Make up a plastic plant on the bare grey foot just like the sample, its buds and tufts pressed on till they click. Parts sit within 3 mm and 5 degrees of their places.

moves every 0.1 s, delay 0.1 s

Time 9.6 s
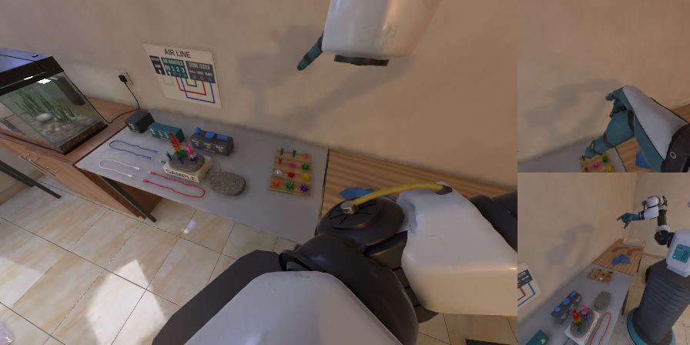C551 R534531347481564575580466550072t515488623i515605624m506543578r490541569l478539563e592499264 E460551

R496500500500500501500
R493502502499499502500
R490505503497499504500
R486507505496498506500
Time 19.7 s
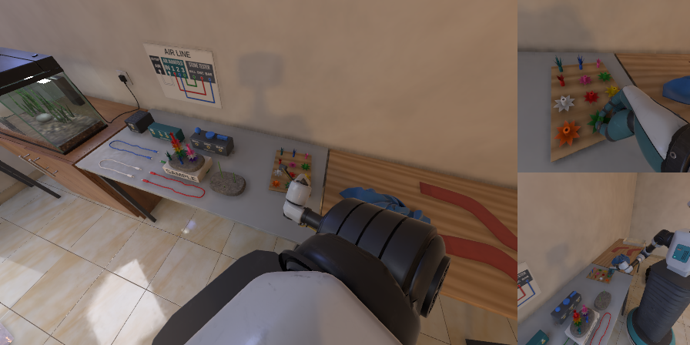C551 R540674367471589536578500563001t515534624i516557625m506544571r490540563l479539557e584621271 E460551

Rm500500497r500501498l500501498
hold
hold
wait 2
R500499500
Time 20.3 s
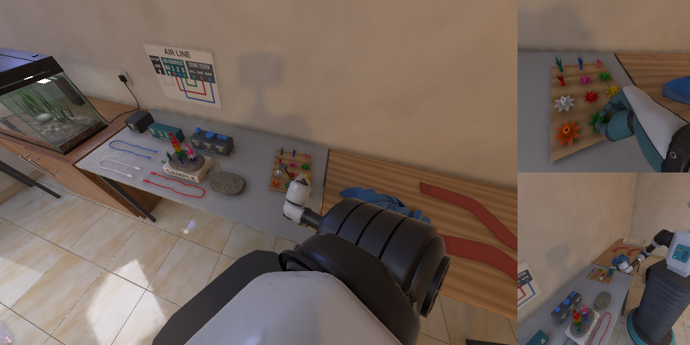C551 R540674367471589536578500563001t515534624i516557625m506544568r490541560l478540554e584621271 E460551

hold
hold
hold
R499494500
R498489500
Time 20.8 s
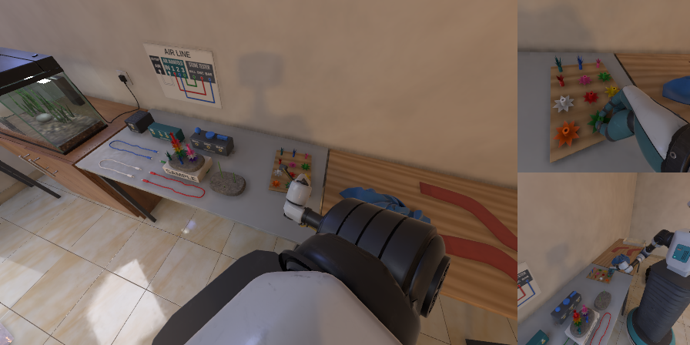C551 R541674367471589536578500563001t515534624i516557625m506544568r490541560l478540554e584620271 E460551

R498482500
R497478500500499500500
R488476502500494500500
R475478505500488500500
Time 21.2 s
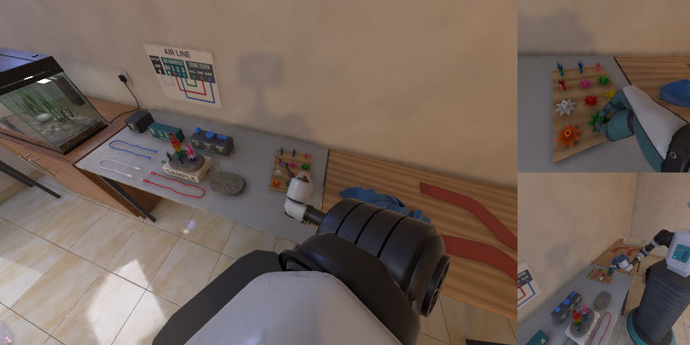C551 R540668367471588536578500563001t515534624i516557625m506544568r490541560l478540554e588617274 E460551

R462478507500484500500
R453477509500482500500
R448476510500481500500
R447477510500481500500
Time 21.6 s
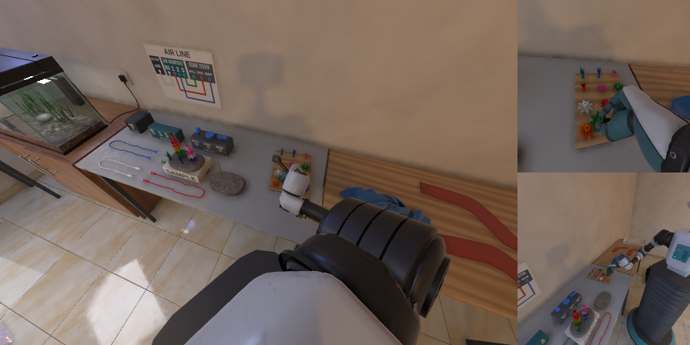C551 R528660370464588530565500576001t515535624i516557625m506544568r490541560l478540554e584619277 E460551

R447477510500481500500
R447477510500481500500
R447476510500481500500
R447477509500481500500
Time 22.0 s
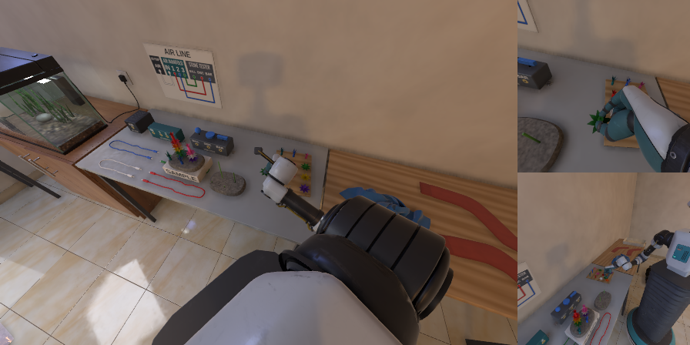C551 R508651373458589520543500590001t515535624i516557625m506544568r490541560l478540554e568629281 E460551

R447477509501481500500
R447478509501481500500
R447478510500481500500
R448478510500481500500
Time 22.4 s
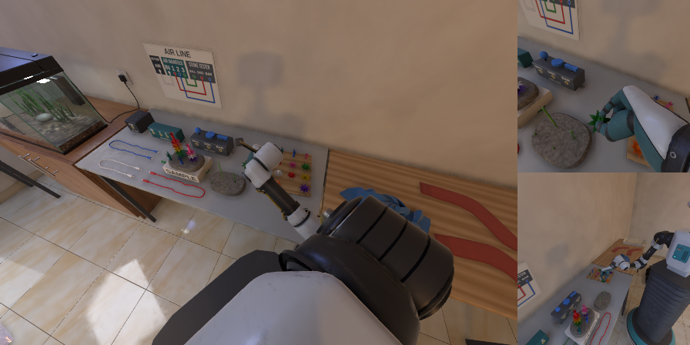C552 R488643376454589509520500598001t515535624i516557625m506544568r490541560l478540554e548634288 E460551

R457482508500484500500
R467486505500487500500
R479492502500491500500
R489495500500495501500
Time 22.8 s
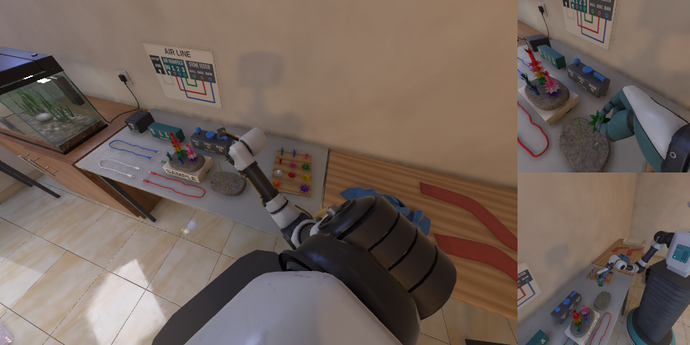C552 R471637380454589499497500600001t515535624i516557625m506544568r490541560l478540554e532633295 E460551

R496498499
R499498499501499500500
hold
hold
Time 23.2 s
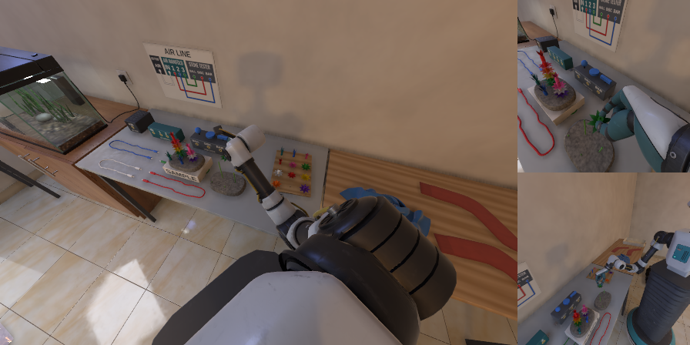C552 R468636380453588497493500600001t515535624i516557625m506544568r490541560l478540554e529632296 E460551

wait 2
R500498498
hold
R501498497
R500498498
hold
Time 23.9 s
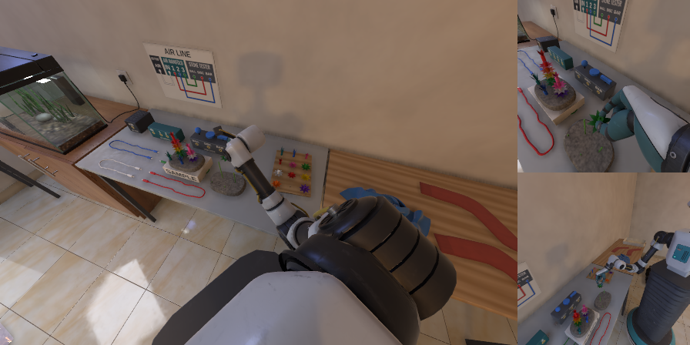C552 R468636380454589497492500600001t515535624i516557625m506544568r490541560l478540554e530632296 E460551

hold
R487499498t501503500i501496499
R475500497
R471502496
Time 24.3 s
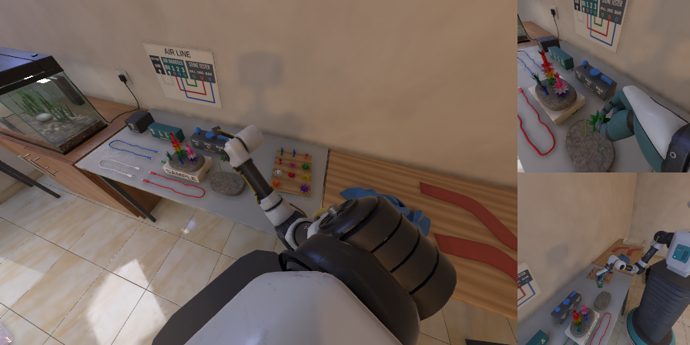C552 R465636379453588497492500600001t515534624i516557625m506544568r490541560l478540554e528632296 E460551

R479503497
R489504498t500505499i500496499
R497505499
R500506499
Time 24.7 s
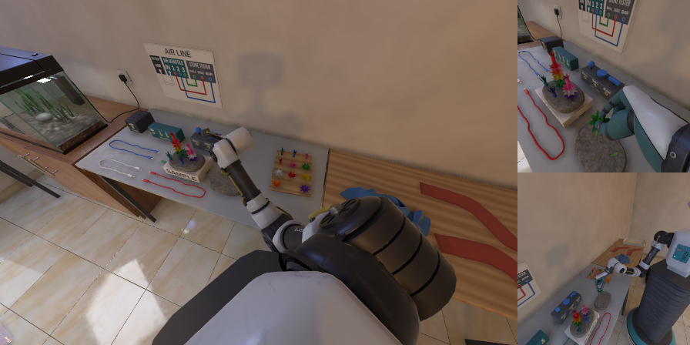C552 R459638379454589497492500600001t516534624i516557625m506544567r490541560l478540554e518632293 E460551

R500505499
R500505498
R500507498
R500513498
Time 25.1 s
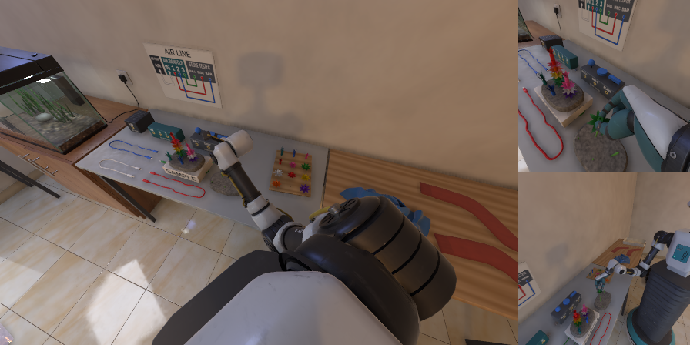C552 R458641379454589497492500600001t516535624i516557625m506544567r490541560l478540554e518633292 E460551

R499519499
R500527499
R500533499
R500537498
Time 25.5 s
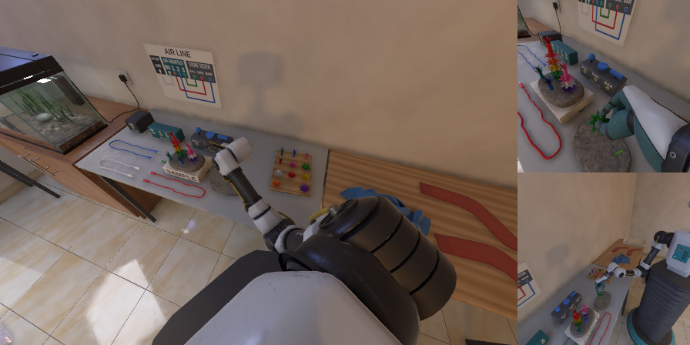C552 R459649379454589497492500600001t516535624i516557625m506544567r490541560l478540554e520634290 E460551

R499538498
R499538499
R500536499
R500525499
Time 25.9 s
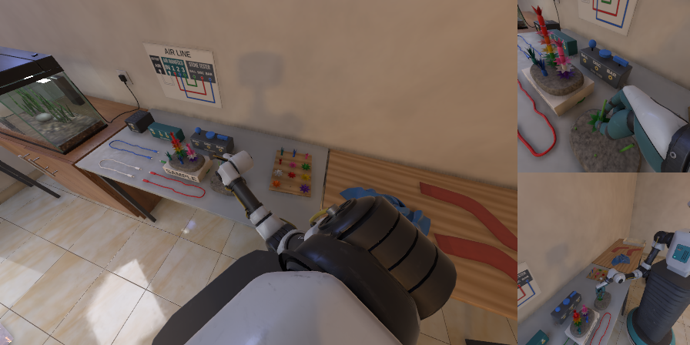C552 R458665379454589497492500600001t516535624i516557625m506544567r490541560l478540554e521635287 E460551

R500513499
R500503499
hold
hold
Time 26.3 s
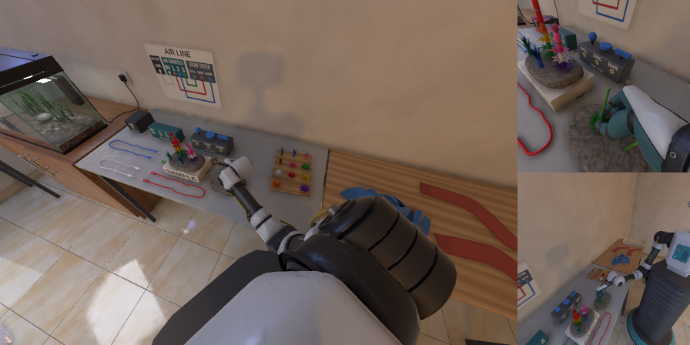C552 R458670379454589497492500600001t516535624i516557625m506544567r490541560l478540554e522636286 E460551

hold
R500498499500499500500t500502499i500497499
R500498499500498500500t500501500i500499500
Rt500498500i500502500
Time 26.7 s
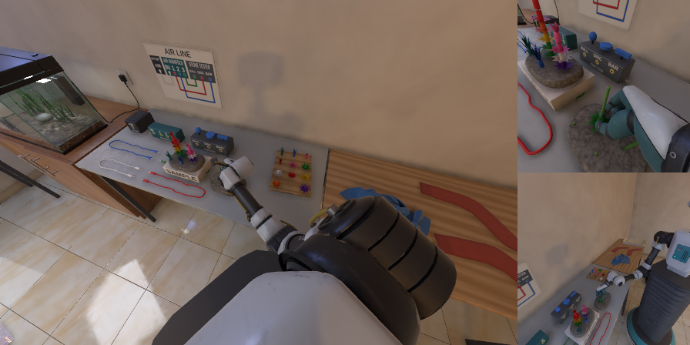C552 R459670379454589496491500600001t516534624i516557625m506544567r490541560l478540554e522636285 E460551

Rt500496500i499504500
Rt500490500i499511500m500500502r500500501l500500501
Rt500492500r500500502l500500502
Rt500495500i500507500m500501503l500500503
